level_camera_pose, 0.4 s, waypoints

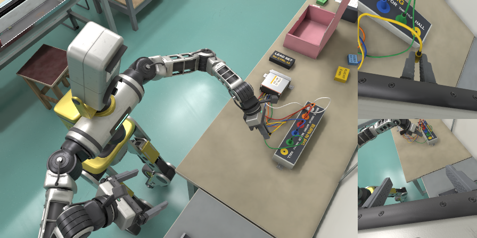R -133 750 267, 61 57 55, 68 -1 -74, 110. L 268 1042 579, 47 78 -41, -30 -30 -91, 11. Base. Camera 1163, -6 84 54, 100 7 0
R467688317561557555568499426110 L567761395547578459470470409011 B500500500

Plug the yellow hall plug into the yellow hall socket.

L577763389556566450447483417000
